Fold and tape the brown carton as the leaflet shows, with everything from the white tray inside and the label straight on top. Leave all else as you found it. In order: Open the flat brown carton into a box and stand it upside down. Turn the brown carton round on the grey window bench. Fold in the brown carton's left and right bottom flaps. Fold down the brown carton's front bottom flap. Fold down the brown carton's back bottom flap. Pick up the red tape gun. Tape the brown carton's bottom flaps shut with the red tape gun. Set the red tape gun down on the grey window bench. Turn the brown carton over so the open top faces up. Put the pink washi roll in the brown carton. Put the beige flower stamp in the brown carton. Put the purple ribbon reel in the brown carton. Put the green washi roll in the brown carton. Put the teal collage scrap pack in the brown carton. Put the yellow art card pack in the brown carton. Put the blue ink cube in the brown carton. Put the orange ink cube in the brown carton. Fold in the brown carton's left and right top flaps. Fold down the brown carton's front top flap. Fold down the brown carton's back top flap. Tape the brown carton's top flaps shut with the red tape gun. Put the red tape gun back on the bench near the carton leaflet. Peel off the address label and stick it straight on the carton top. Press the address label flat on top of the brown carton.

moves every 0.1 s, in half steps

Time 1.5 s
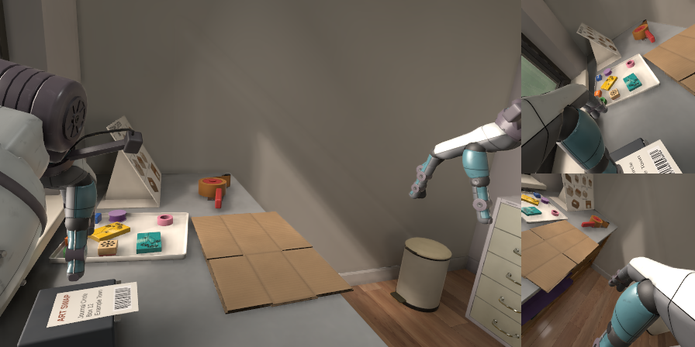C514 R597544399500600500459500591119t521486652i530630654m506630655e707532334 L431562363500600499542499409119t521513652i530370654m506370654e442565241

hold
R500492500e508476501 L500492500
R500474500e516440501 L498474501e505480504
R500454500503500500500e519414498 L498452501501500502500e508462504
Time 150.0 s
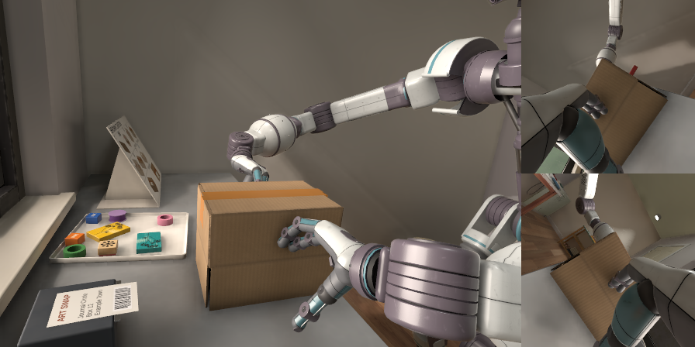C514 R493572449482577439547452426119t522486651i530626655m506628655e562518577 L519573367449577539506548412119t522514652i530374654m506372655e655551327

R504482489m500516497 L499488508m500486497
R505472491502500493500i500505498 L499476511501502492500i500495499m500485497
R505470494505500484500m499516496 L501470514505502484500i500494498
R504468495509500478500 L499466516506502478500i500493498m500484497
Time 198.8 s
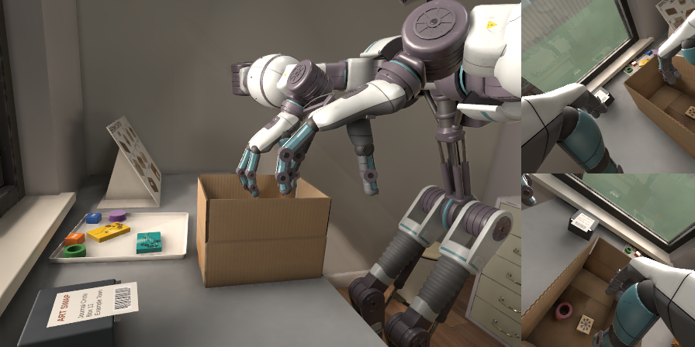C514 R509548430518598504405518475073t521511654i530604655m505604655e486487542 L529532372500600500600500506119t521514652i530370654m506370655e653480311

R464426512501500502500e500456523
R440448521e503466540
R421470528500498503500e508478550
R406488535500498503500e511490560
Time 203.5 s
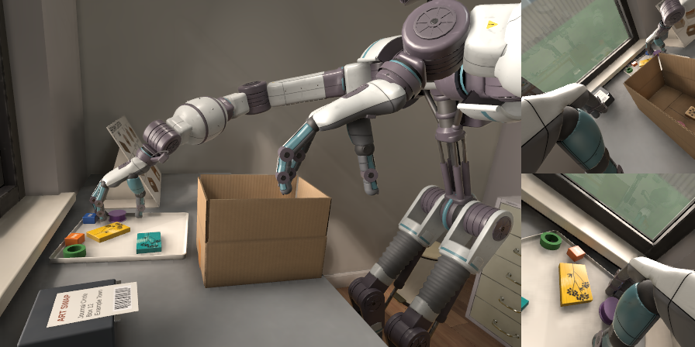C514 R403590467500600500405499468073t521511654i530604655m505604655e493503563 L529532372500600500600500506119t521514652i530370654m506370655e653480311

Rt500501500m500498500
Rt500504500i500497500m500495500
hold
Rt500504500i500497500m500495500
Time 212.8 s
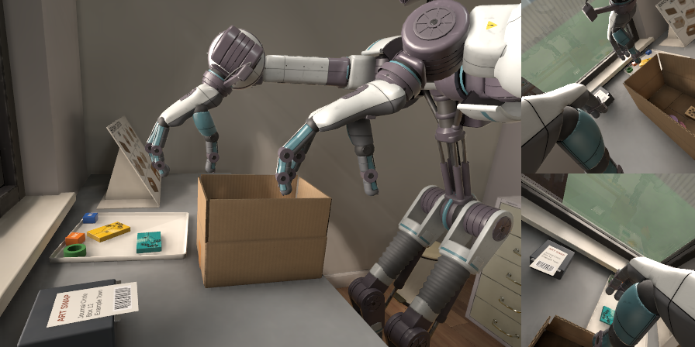C514 R459538411509600503402509481073t521511653i530605654m505605655e485478530 L529532372500600500600500506119t521514652i530370654m506370655e653480311

R388500502498502507500e500500497
R391510503498504507500e500506490
R397522504498506507500e500512487
R403538502498506507500e501520482
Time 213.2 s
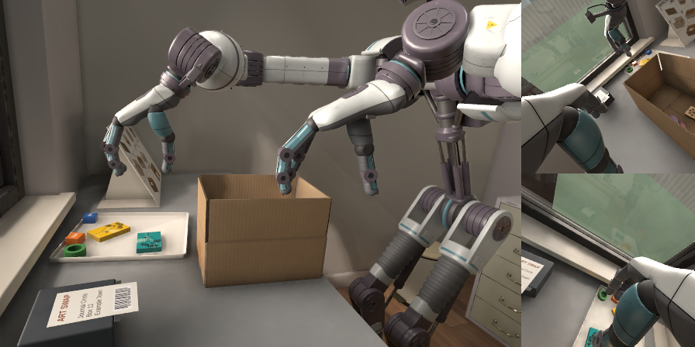C514 R437540412506600502402506484073t521511653i530605654m505605655e485479528 L529532372500600500600500506119t521514652i530370654m506370655e653480311

R407550501499506508500e503526480
R413564501499506508500e503534475
R414570503497506510500e504538472
R414570500499508511500e506538465
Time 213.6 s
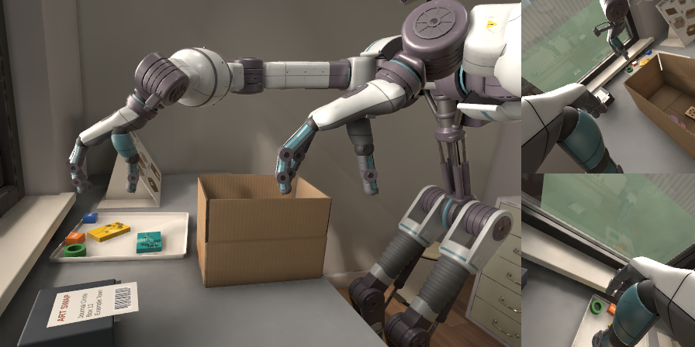C514 R418553412502600501401502488073t521511653i530605654m505605655e486485522 L529532371500600500600500506119t521514652i530370654m506370655e653480311

R417574501499508511500e507540460
R424578500497506510500e508544458
R434580500499506508500e513544457
R453590498498504507500e514548459
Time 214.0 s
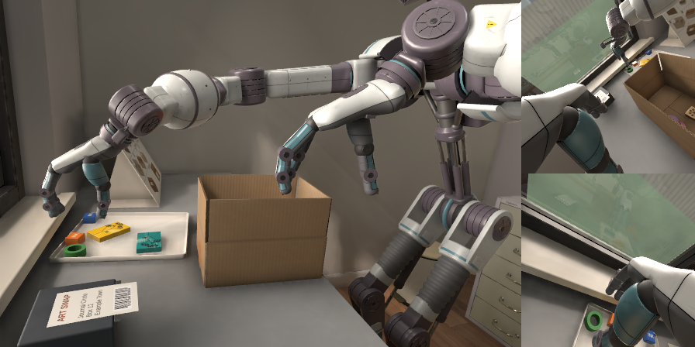C514 R402569412497600500400497493073t521511653i530605654m505605655e488494513 L529532372500600500600500506119t521514652i530370654m506370655e653480311

R470592498499502506500
R484562499
R496524498
hold
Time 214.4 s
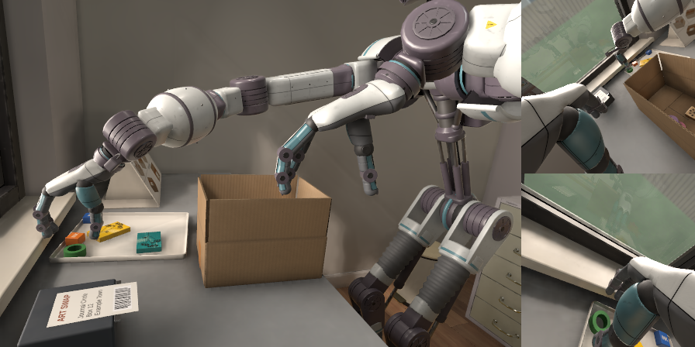C514 R399580412495600500400496494073t521511653i530605654m505605655e490501508 L529532371500600500600500506119t521514652i530370654m506370655e653480311

hold
hold
hold
R500502497
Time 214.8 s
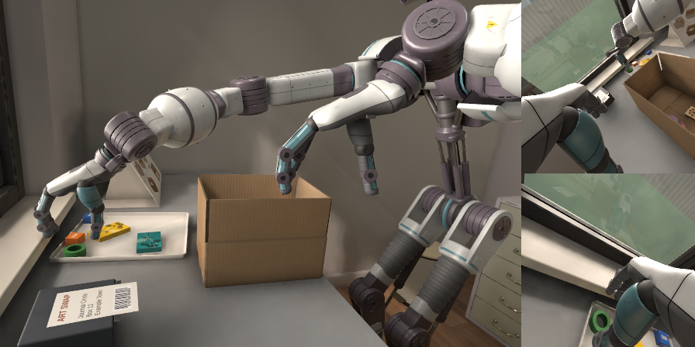C514 R399580412495600500400495494073t521511653i530605654m505605655e490501508 L529532371500600500600500506119t521514652i530370654m506370655e653480311

hold
R500500497
hold
hold
hold
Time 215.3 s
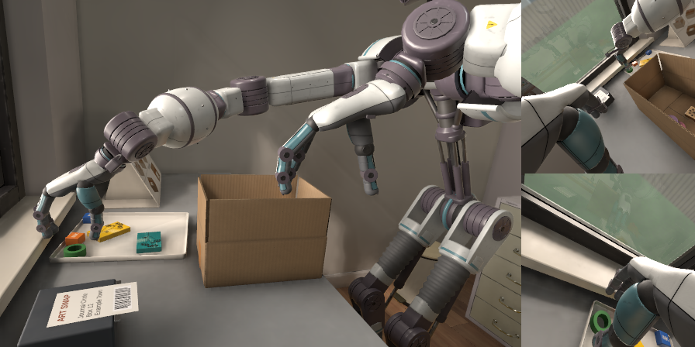C514 R399580412495600500400495494073t521511653i530605654m505605655e490501507 L529532372500600500600500506119t521514652i530370654m506370655e653480311

R509520508
R517538515
R518546514
R514536505498500501500
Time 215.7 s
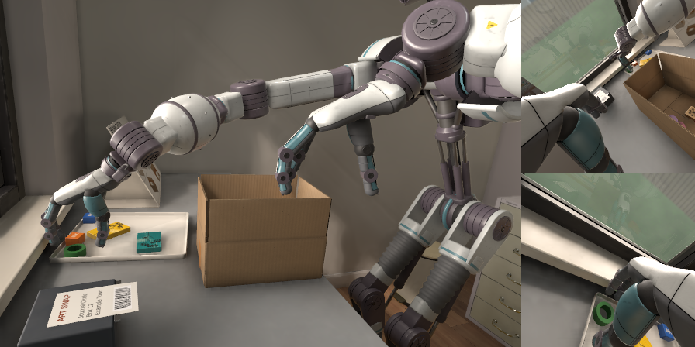C514 R401586414495600500400495494073t521511653i530605654m505605655e490504510 L529532372500600500600500506119t521514652i530370654m506370655e653480311

R510530500
R509522498e500504500
R506512498
R503504500
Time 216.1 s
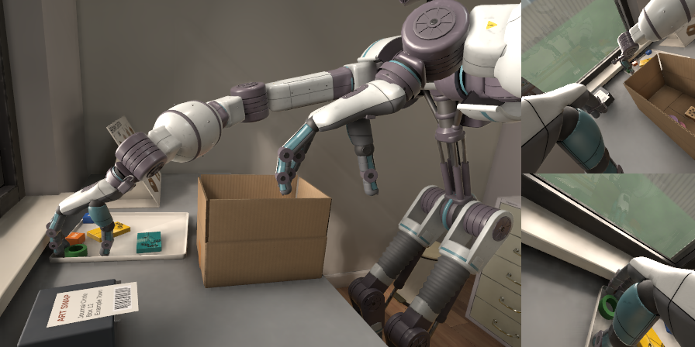C514 R403591414495600500400495494073t521511653i530605654m505605655e491506511 L529532371500600500600500506119t521514652i530370654m506370655e653480311

hold
hold
hold
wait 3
R501498502
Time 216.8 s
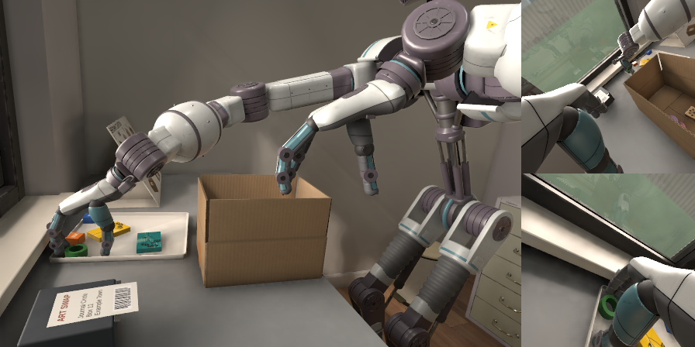C514 R403591414495600500400495494073t521511653i530605654m505605655e491506511 L529532371500600500600500506119t521514652i530370654m506370655e653480311

hold
hold
hold
Rt500503500i500496500m500496500
Rt500504500i500495500m500495500
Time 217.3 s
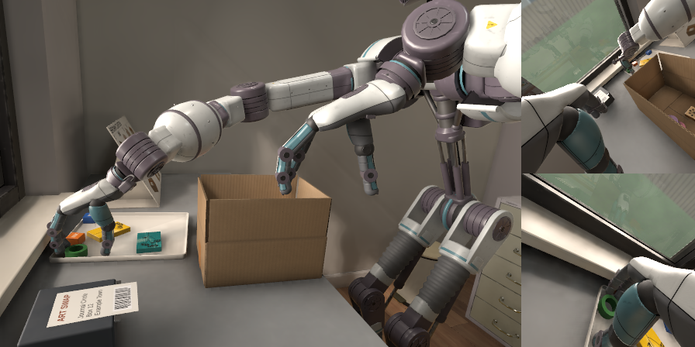C514 R403591414495600500400495494072t521512653i530604655m505604655e491506511 L529532372500600500600500506119t521514652i530370654m506370655e653480311

Rt500504500i500495500m500495500
Rt500504500i500495500m500495500
Rt500504500i500495500m500495500
Rt500504500i500495500m500495500
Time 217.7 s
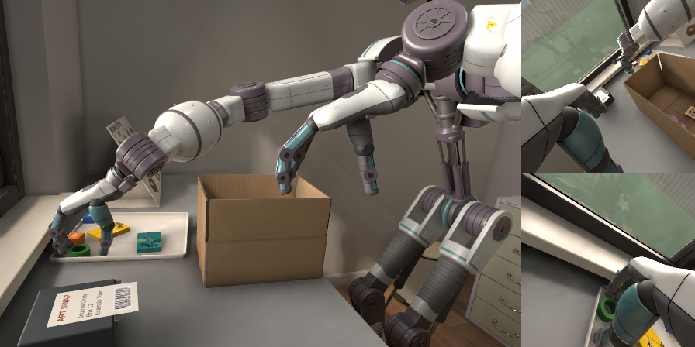C514 R403591414495600500400495494060t522517653i530597655m506597655e491506511 L529532372500600500600500506119t521514652i530370654m506370655e653480311

Rt500504500i500495500m500494500
Rt500504500i500495500m500494500
Rt500504500i500495500m500494500
Rt500504500i500495500m500494500
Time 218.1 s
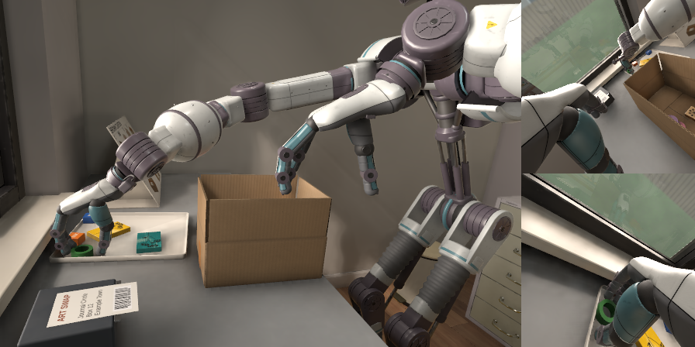C514 R403591414495600500400495494048t522521654i530591655m506590655e491506511 L529532372500600500600500506119t521514652i530370654m506370655e653480311

Rt500505500i500495500m500494500
Rt500505500i500495500m500494500
Rt500505500i500495500m500494500
Rt500501500i500495500m500499500
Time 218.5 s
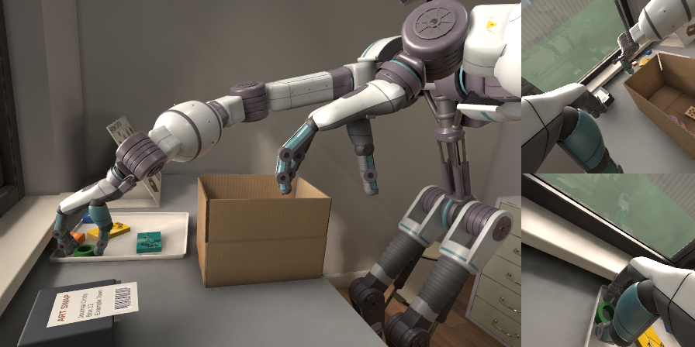C514 R403591414495600500400495494038t522526654i530585655m506584655e491506511 L529532372500600500600500506119t521514652i530370654m506370655e653480311

Ri500498500
Rt500506499m500497499
Rt500511498i500496499m500495499
hold
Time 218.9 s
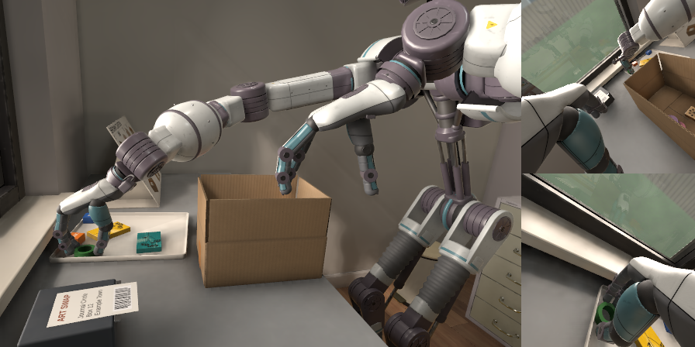C514 R403590414495600500400495494036t522526653i530584655m505583655e491506511 L529532372500600500600500506119t521514652i530370654m506370655e653480311

Rt500511498i500495498m501495498
hold
Ri500495499
hold
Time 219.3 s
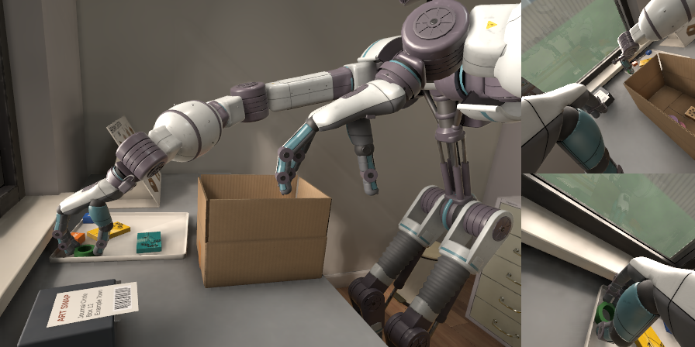C514 R403591414495600500400495494035t521527653i530583654m506583655e491506511 L529532372500600500600500506119t521514652i530370654m506370655e653480311

hold
R500468500
R503434500
R511410501
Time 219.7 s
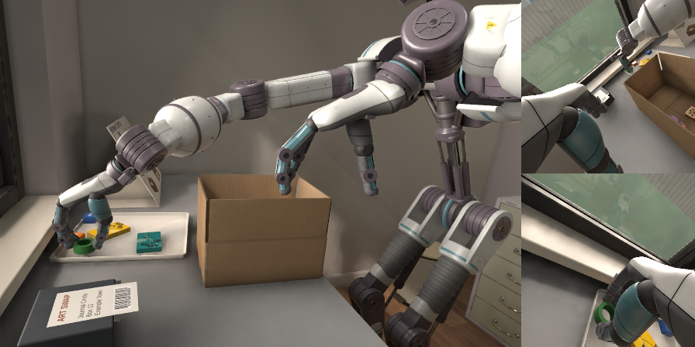C514 R403586414494600500400494494035t521527653i530583654m506583655e490503513 L529532371500600500600500506119t521514652i530370654m506370655e653480311

R526412505502498496500t501510499e487450533
R542410506501496494500t501511499i499494499m500494499e486446541
R555410509501494492500t501513498e488448547
R566416510501492492500t501514497i500493498m500494498e489454549
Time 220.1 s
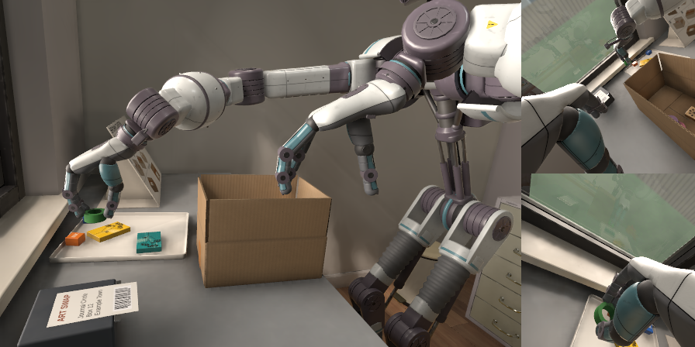C514 R412565415497600500400497491035t522527654i530583655m506583655e487493522 L529532371500600500600500506119t521514652i530370654m506370655e653480311

R570414509503492490500e492452542
R574418511503494490500e495456539
R576418510503494490500e496456538
R579428510503492490500e498462537
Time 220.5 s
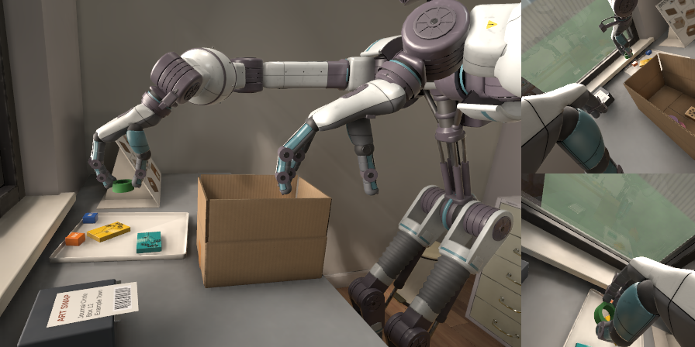C514 R427547418502600501401502486035t522527653i530583654m506583655e485483531 L529532372500600500600500506119t521514652i530370654m506370655e653480311

R584442511503494490500e500470533
R593458512501494492500e502476532
R600474512501496492500e502484529
R607490514502496493500e502494529
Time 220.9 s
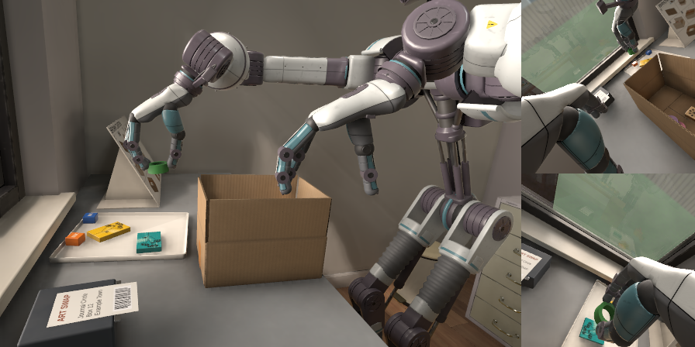C514 R446538420506600501402506482035t522527653i530583654m506583655e485478538 L529532372500600500600500506119t521514652i530370654m506370655e653480311

R611496513501496494500e501498522
R614500513501496494500e502500519
R612500515501498494500e501500512
R614502513502496493500e500502507
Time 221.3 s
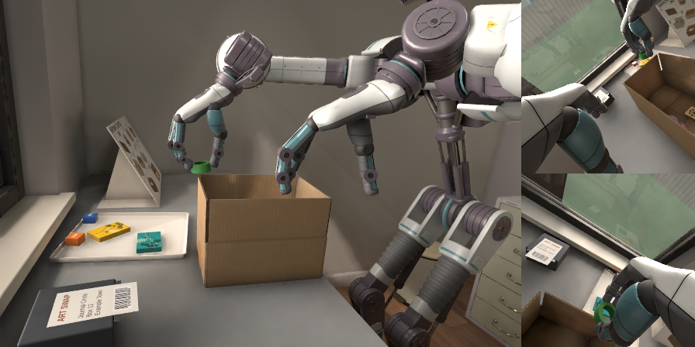C514 R470537424508600502402508479035t522527653i530583654m506583655e486478543 L529532372500600500600500506119t521514652i530370654m506370655e653480311

R614504513502496493500e500502500
R614502513e499502498
R611502513501498494500e500504493
R604512514501496494500e500510490
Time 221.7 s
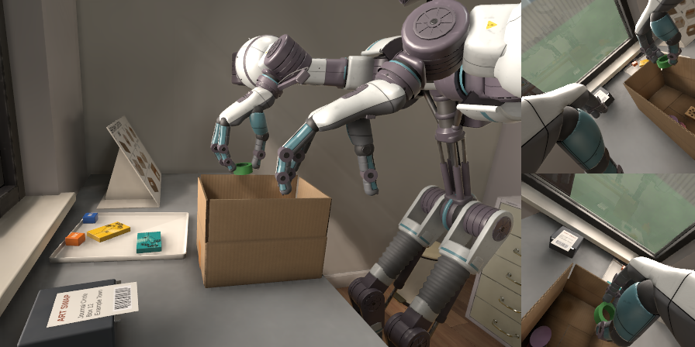C514 R490537426510599502403510478035t522527653i530583654m506583655e486479543 L529532372500600500600500506119t521514652i530370654m506370655e653480311

R591524511502496493500e499516486
R572548508e499528483
R549566505t502514497e500540487
R525590503t502510498i499496499m500495498e504552495
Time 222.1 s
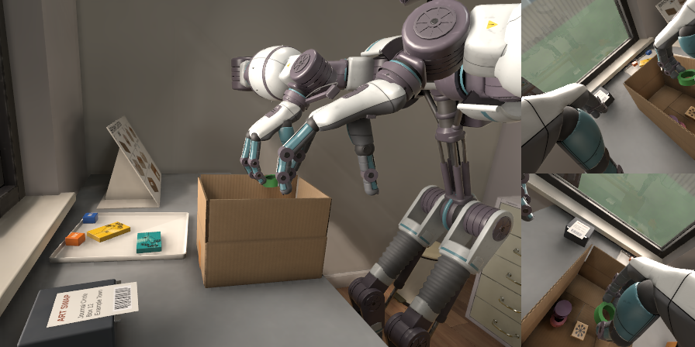C514 R509546429513599503404513476035t522527653i530583654m506583655e486484540 L529532371500600500600500506119t521514652i530370654m506370655e653480311

R508604501e506558498
R503608500e507560500
R502606499t500511498i500494499e508560501
R500594500t500513498i500493499e510552500
